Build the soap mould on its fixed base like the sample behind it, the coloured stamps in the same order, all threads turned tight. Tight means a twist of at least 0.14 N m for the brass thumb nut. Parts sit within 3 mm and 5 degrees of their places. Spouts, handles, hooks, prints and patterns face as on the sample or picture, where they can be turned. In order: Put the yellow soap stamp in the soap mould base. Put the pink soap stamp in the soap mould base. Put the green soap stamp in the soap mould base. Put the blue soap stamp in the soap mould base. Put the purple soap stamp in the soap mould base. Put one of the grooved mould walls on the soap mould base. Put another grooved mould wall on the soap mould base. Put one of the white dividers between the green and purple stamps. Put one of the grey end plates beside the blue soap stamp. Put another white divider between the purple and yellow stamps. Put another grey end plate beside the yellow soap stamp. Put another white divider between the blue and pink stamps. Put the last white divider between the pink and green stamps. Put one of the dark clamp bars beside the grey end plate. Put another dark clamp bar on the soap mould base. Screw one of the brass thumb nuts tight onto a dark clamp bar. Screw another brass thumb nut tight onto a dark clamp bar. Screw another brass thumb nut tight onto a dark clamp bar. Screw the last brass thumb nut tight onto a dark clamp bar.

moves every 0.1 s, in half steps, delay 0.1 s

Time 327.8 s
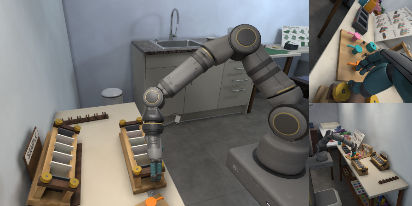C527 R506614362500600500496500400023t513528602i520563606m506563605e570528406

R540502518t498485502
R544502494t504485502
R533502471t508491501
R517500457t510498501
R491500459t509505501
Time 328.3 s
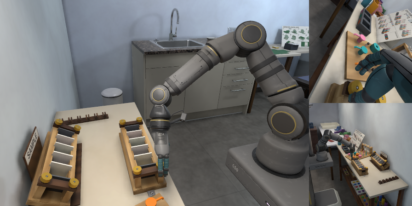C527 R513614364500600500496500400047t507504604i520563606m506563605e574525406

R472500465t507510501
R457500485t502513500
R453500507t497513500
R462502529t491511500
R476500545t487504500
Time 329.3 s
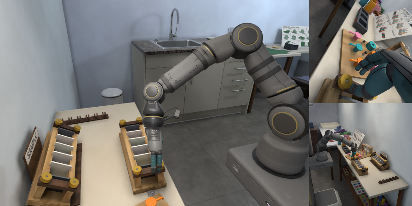C527 R508610368500600500496500400033t508518604i520563606m506563605e573526407

R510518508t504499501
R503524503t504502500
R499520502t503502500
R498512499
R498506499
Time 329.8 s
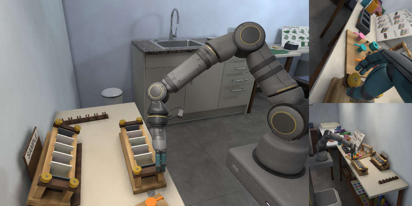C527 R510613369500600500496500400036t512515604i520563606m506563605e573527408

hold
hold
hold
Rt500505500i500494500m499495500
hold
Ri500493500m500495500
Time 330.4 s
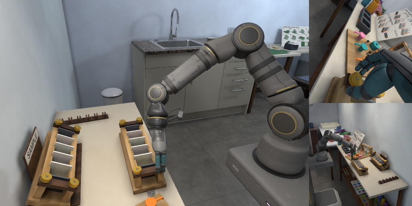C527 R510614369500600500496500400029t513518604i520560606m505560605e573527408

Rt500504500i500493500m500495500
Rt500504500i500493500m500495500
Rt500504500m500495500
Rt500499500i500499499m500495500
Rt501512497i499491497m500495498
R499500502t502524492i498485495m499490495
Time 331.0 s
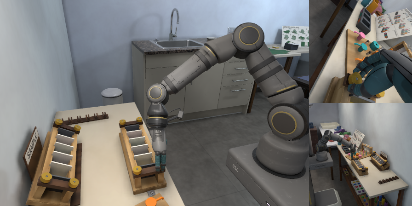C527 R509614369500600500496500400021t513520605i520554606m505555606e573527408

Rt504534485i497481493m499485492
hold
Ri496482493m500484493
Rt503531486
Rm499484492
hold
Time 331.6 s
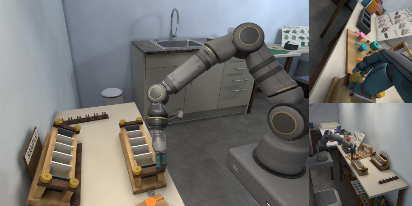C527 R510614369500600500496500400017t514524604i522552606m506554605e573527408

hold
hold
hold
hold
hold
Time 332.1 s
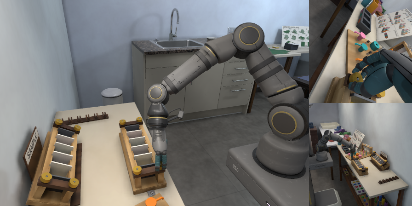C527 R510614369500600500497500400016t514524604i522552606m503554605e573527408

hold
Rt504530486
hold
Rt503530486
Ri495482493
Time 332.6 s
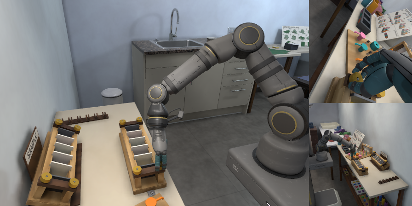C527 R510614369500600500497500400016t515524604i522552606m503554605e573527408

Rt500530487
Rt499530487
hold
hold
hold
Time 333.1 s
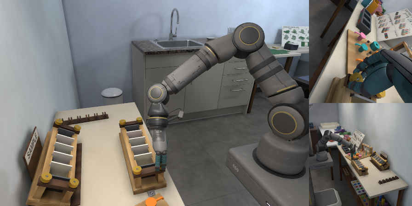C527 R510614369500600500497500400016t515524604i520552606m503554605e573527408

hold
hold
hold
hold
hold
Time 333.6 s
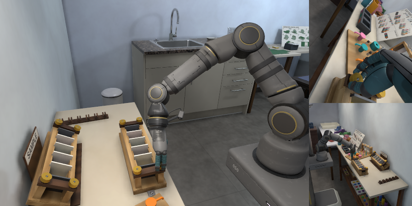C527 R510614369500600500497500400016t515524604i520552606m503554605e573527408

hold
hold
R496498501500546500500
R496498501500590500500
R496498501500626500500
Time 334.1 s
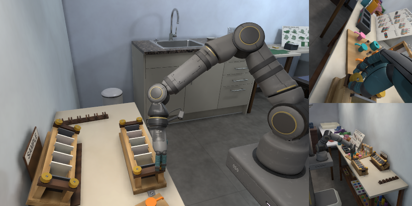C527 R510614369500600499485500401016t515524604i520552606m503554605e577524406

R496500501500638500500
R495500502500642500500
R496500505502636501500
R498500506502600501500
hold
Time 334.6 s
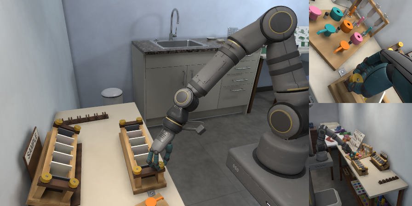C527 R510614368500600499411500455016t513523604i520551606m503554605e587512391

hold
hold
R497498508
hold
R497498508500506500500
R497500508500514500500
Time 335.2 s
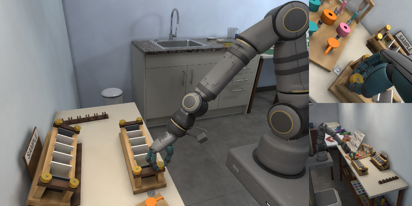C527 R510614368500600500405500469017t512523604i520551606m503554605e588512389

R498500506500522500500
R498500506502526501500
R500500506502526501500
R499500508502526501500
R499500508500526500500
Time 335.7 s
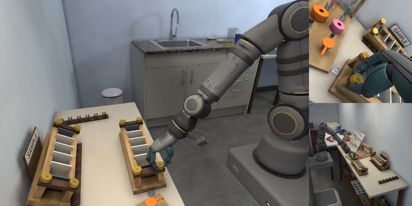C527 R510614368500600500401500484016t511524604i520551606m503555605e588510382

R499500508500528500500e504496453
R499500508500528500500e504498453
R497498508500528500500e505498457
R499498508500528500500e504498472
R499498508500522500500e502498482
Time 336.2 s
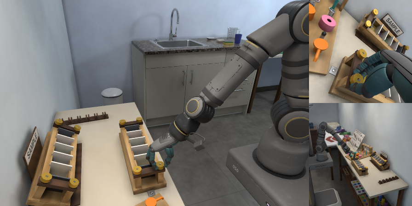C527 R509614368500600499400500502016t510524604i520551606m503555605e589510374

R499498508502514501500
R499498508502508501500
hold
hold
hold
R499498510500546500500
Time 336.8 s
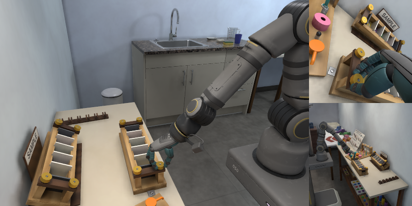C527 R509614368500600500400500508016t510524604i520551606m503555605e589510373

R499500508500584500500
R502500507501582498500
R504500508501550498500
hold
Rt512530488i498490496
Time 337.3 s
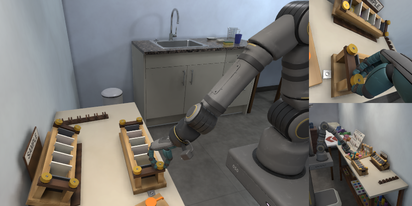C527 R509614368500600499411500545016t506524604i520549605m503555605e587510371

Rt515529488
Rt516529488
R501498509500528500500t514529488
R502498507500570500500t511528488i497488496
R501500504500586500500t507528488i497489496m501484493
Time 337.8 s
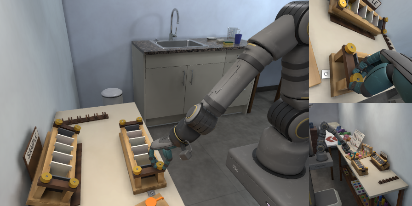C527 R509614368499600499414500552014t518526604i521551606m503555605e585511370

R506500506501566498500
Rt492510495
Rt490507497i498492497
Rt489505497m500488494
Rt489504498
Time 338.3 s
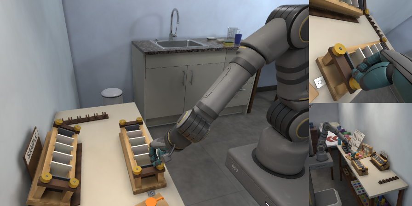C527 R508614369499600499437500577000t524544597i519549605m504552604e581512368

R512498502t495503499i499494498m500490496
R512492502t498501500i500498499m500497499
R512482502t500499500i500501500m500501500
R510478501i500501500
R506478500500498500500t500497500i500500499m500501499
R503486499500488500500t500497501i500500499m500502500
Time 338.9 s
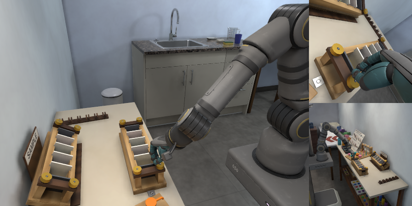C527 R509611369500600500437500578000t524543597i520551605m504553605e583511369

R500492500500478500500t496487504i500507500m500507500
R500496500500470500500t493479506i500512501m501511501
R500500500500468500500t491479506m501508501
R500500500500476500500t493484503m501504500
R497502501500486500500t495490502m501500500
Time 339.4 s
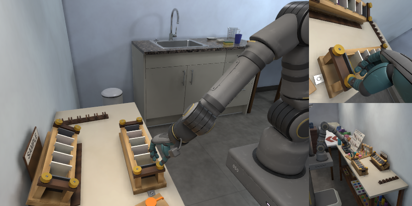C527 R510610369500600500425500566026t517523603i520562606m505563605e587510370

R499500502
Rt498497500
hold
Rt499499500
R498504499
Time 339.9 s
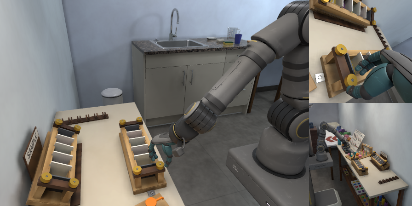C527 R510610369499600500422500563034t513516604i520563606m506563605e588510370

R498512499
R498520499
R497522501
R497516501
hold
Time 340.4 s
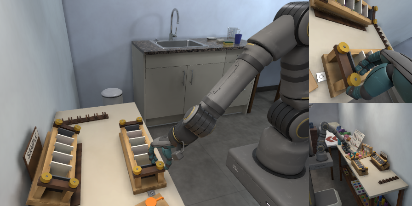C527 R509614369500600500422500563035t513515605i520563606m506563605e585511370

R500504500
R500502500
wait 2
Rt500503500i500496500m500497500
Rt500505500i500494500m500495500
R499498502i500494500
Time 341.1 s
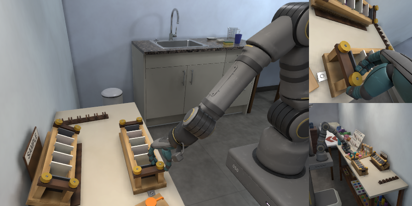C527 R510614369499600500422500563032t513516605i520561606m506562605e584511370

Rt500505500i500494500m500495500
Rt500504500i500494500m500495500
Rt499504500m500495500
Rt499500500i500499499m500495500
Rt500507498i499494498m500497499
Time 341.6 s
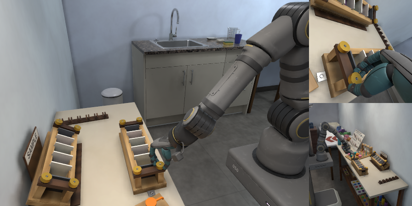C527 R509614369499600500422500563020t513521605i520555606m506555606e585511370

Rt502520494i498488496m499492496
Rt503529488i498483494m499488493
Rt503523492i498487496m499490496
Rt503523492i498486496m500490496
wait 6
Rt504523492
hold
hold
R498500499t504523492
hold
hold
hold
hold
hold
R498500499500544500500
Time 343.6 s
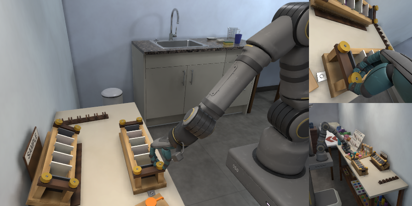C527 R509614369499600500422500563018t513523604i521553606m506554605e585511370

R498500499500590500500
R498500499501626498500
R500500500501640498500
R504502501501642498500
R504500501501634498500
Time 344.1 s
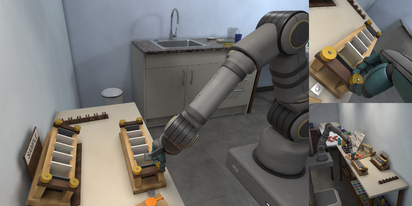C527 R509614369499600500491500600017t511523604i521550605m506556605e571517365

R506502500501596498500
R510500501501554498500
hold
Rt497516493
Rt494516493
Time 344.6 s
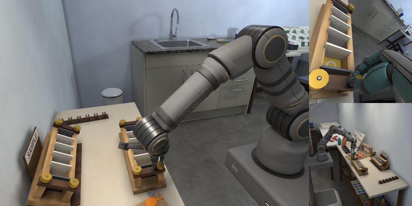C527 R508614370499600501533500595008t519531603i520545604m507556605e564522364

Rt492516492
Rt496508497i499497499m499493498
R514498496t501500500i500501500m500499500
Rt501499500m500501500
Rt500499500i500502500m500502500
Rt499499500
Rt497499500i499499499m500503500
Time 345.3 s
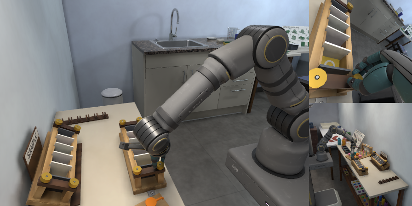C527 R509614369500600501533499594015t522527603i522551605m507558606e564522364

Rt494491500i499509499m500507499
R504500499t491488501i499512499m499505499
Rt489487500i499513499m499502499
Rt494493501i498507500m499500500
Rt498499501i499501501
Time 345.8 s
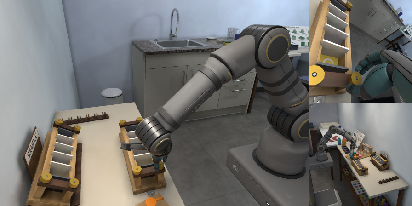C527 R510614369500600501533499594036t513515604i521564604m506564605e564522364

Rt501501501
Rt501502500
hold
Rt500504500i500497500m500497500
Rt500505500i500495500m500495500
Ri500495500
